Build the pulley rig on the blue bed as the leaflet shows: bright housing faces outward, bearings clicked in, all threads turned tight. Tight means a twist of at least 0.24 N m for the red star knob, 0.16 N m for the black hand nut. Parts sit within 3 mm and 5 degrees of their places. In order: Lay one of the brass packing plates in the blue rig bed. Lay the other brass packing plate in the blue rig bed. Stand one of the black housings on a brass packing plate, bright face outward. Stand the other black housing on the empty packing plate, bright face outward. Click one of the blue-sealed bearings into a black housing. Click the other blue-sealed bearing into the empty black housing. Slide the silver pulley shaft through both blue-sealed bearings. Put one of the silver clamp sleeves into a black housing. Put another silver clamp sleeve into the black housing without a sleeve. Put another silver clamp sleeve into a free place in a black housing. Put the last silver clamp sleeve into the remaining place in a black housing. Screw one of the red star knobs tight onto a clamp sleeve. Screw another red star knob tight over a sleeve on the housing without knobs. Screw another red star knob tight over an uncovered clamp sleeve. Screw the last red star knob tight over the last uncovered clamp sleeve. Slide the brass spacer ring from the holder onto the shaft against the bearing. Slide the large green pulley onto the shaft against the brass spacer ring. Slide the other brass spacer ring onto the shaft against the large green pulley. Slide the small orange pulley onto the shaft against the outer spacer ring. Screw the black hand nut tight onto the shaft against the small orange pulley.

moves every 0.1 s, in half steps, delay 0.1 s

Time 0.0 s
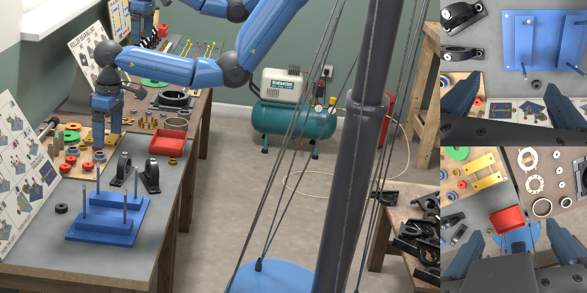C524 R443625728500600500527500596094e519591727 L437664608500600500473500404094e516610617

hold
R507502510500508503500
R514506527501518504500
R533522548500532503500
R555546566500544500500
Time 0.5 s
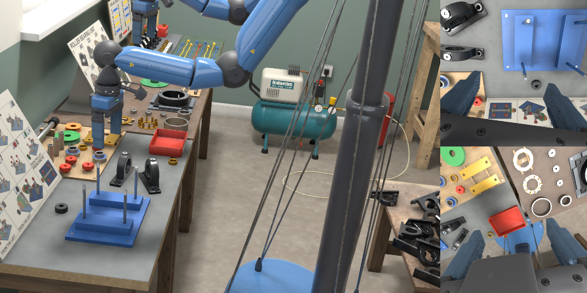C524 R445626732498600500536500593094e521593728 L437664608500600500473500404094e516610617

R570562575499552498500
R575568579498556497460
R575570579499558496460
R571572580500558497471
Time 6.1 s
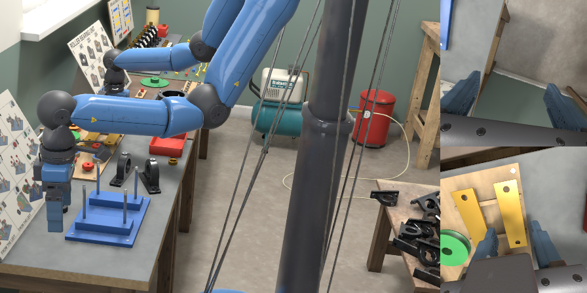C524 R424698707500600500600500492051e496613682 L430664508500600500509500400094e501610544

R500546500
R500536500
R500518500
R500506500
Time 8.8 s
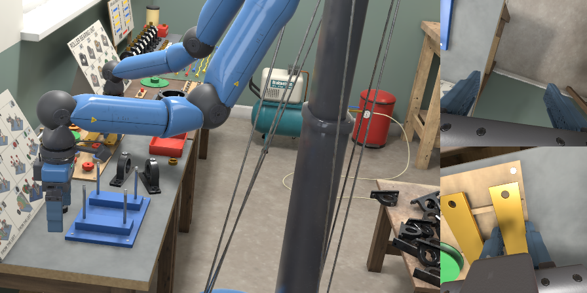C524 R424706707500600500600500492035e492611684 L430664508500600500509500400094e501610544

R504474485500492500500
R509460454500476500500
R518450420500462500500
R523452396500454500500
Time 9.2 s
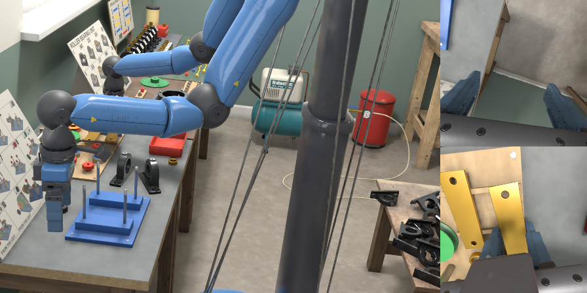C524 R426700699500600501600500505035e497614680 L430664508500600500509500400094e501610544

R525456385499452498500
R527460381497450500500
R527462381498450501500
R526464382500450500500
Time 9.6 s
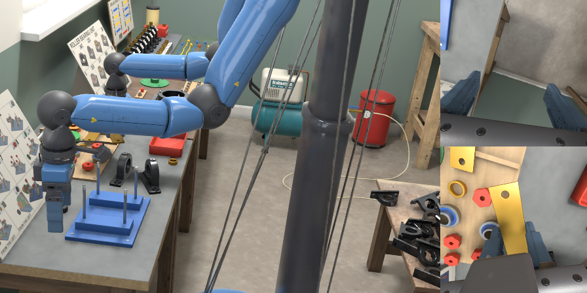C524 R431690674500600500591500541035e509618672 L430664508500600500509500400094e501610544

R524464381499450498500
R525464378499450498500
R526466380497450500500
R526466380497450500500
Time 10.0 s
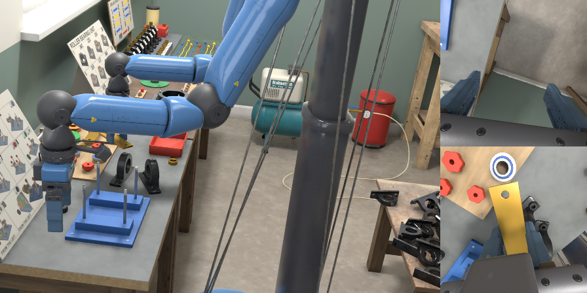C524 R437682648500600501569499572035e514619668 L430664508500600500509500400094e501610544

R525466378499448498500
R525468378500448500500
R525470378498450501500
R524478381499452498500
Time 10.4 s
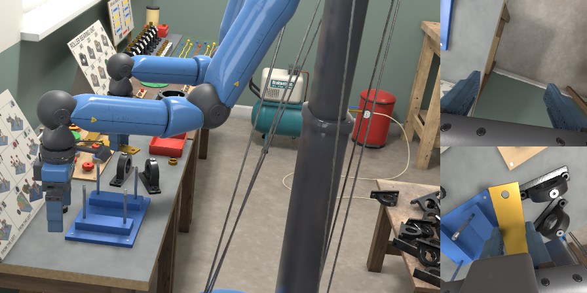C524 R443675621500600501536499593035e512618662 L430664508500600500509500400094e501610544

R523486392499456498500
R514500428497470500500
R507512465498484501500
R502510489
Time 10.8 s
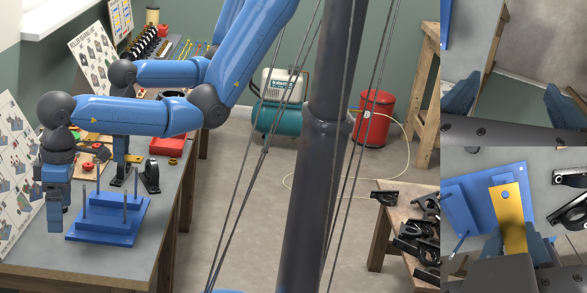C524 R447674602500600500509500600035e508616654 L430664508500600500509500400094e501610544

hold
hold
hold
hold
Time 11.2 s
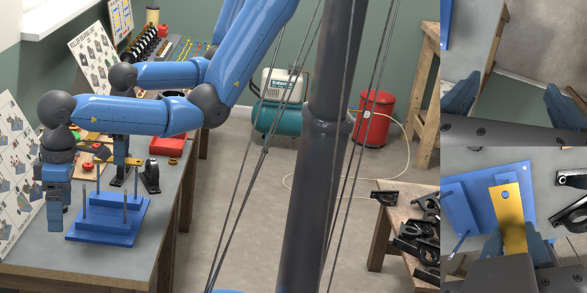C524 R447675601500600500508500600035e508616653 L430663508500600500509500400094e501610544

hold
R499500498
hold
hold
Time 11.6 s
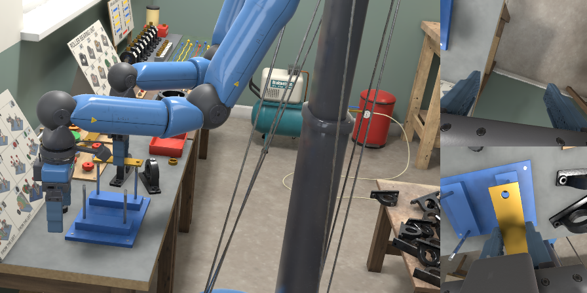C524 R446675601500600500508500600035e508616653 L430664508500600500509500400094e501610544

hold
R500500500
R499504498
R497506500499500498500
R498506501
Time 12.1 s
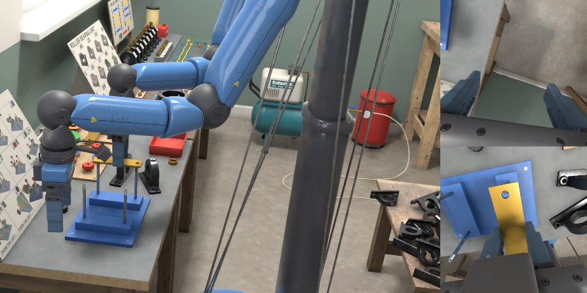C524 R446676601500600500508500600035e507615653 L430664508500600500509500400094e501610544

R501508502
R501510502
R501508502
R500506500
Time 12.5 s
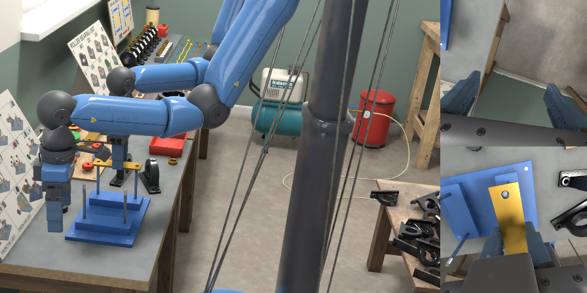C524 R446678601500600500508500600035e507615653 L430664508500600500509500400094e501610544

R500504500
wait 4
R503498500
hold
hold
R503516500
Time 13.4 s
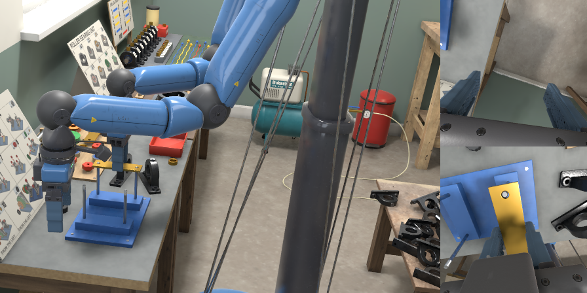C524 R446679601500600499508501600035e507615653 L430664508500600500509500400094e501610544

R503538500
R503560500
R501592502
R503594500
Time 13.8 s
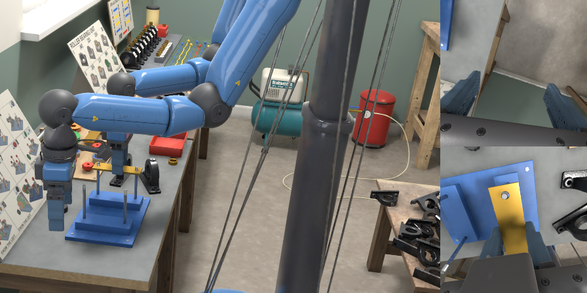C524 R446685601499600499508501600036e506615652 L431663509500600500509500400094e501610545

R503568500
R503540500
R503516500500500500511
R503504500
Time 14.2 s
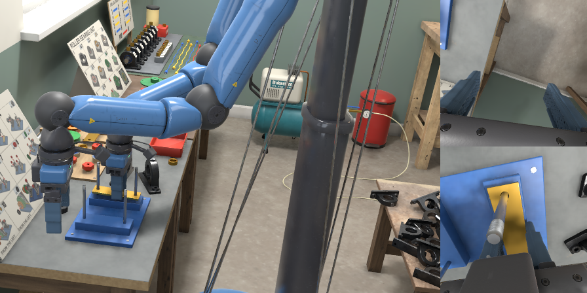C524 R446701601501600500508500600035e503614649 L430664508500600500509500400094e501610544

hold
hold
hold
hold
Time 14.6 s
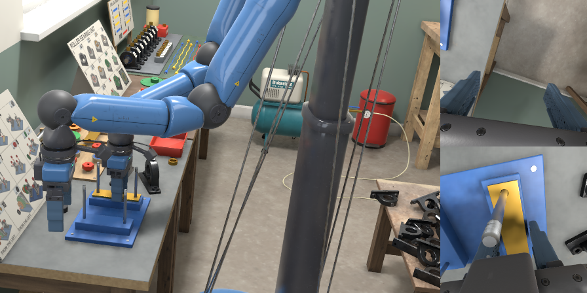C524 R446702601501600500508500600046e503613649 L430663508500600500509500400094e501610544

hold
hold
R501484502
R499470508500504500500
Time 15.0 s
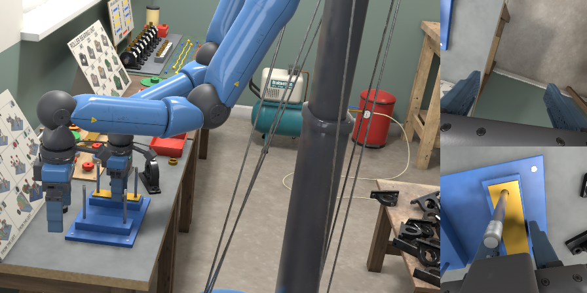C524 R446701601501600500508500600046e503613649 L430664508500600500509500400094e501610544

R483460542501520502500
R469454580501536502500
R462460604500546500500
R459470617500550500500
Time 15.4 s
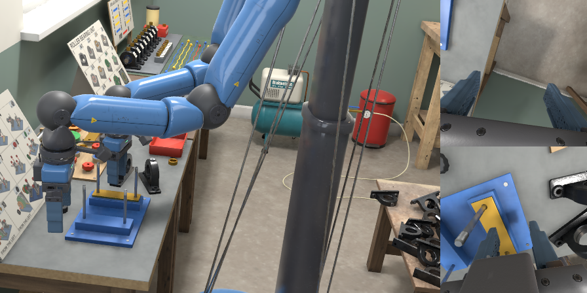C524 R442692613500600500527500596046e506616655 L430664508500600500509500400094e501610544

R457476621500550500500
R456476619502550499505
R456478619502550499500
R454480620501550502500
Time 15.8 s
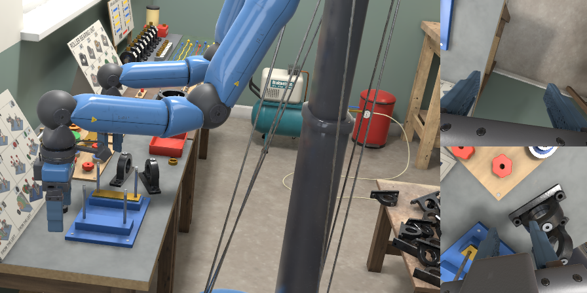C524 R432687639501600499561500579046e508617663 L430663508500600500509500400094e501610544

R454480620503550500500
R454480620503550500500
R453480623501550502500
R455482622500550500500
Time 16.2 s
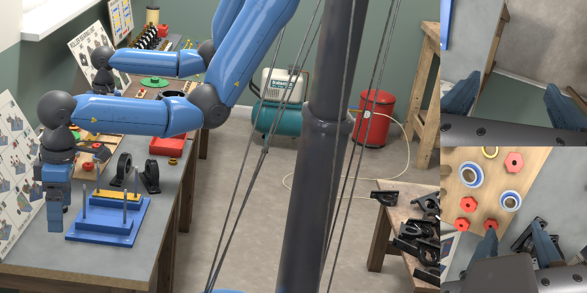C524 R423682666500600500586500551051e503616669 L430664508500600500509500400094e501610544

R455482622502550499500
R454484620503550500500
R454488617503548500500
R460494608500544500500
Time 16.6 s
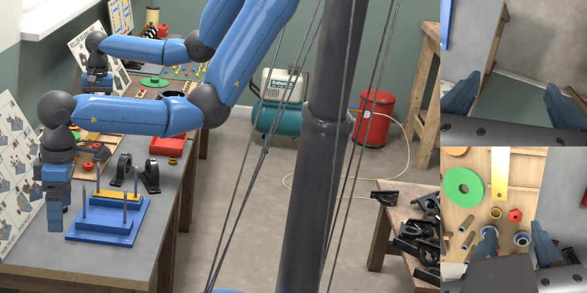C524 R413679693500600500599500515051e493612677 L430664508500600500509500400094e501610544

R470502581501534502500
R482508550503522500500
R494506522503510500500
R498502504500504500500
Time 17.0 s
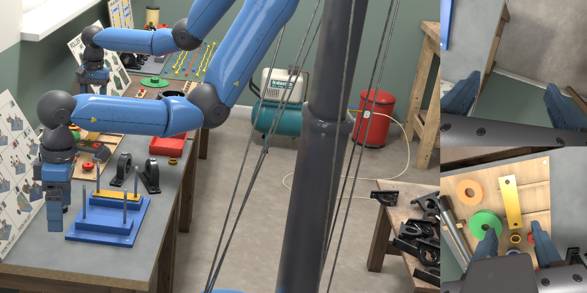C524 R407680708501600500600499492051e483606685 L430663508500600500509500400094e501610544

hold
hold
hold
hold
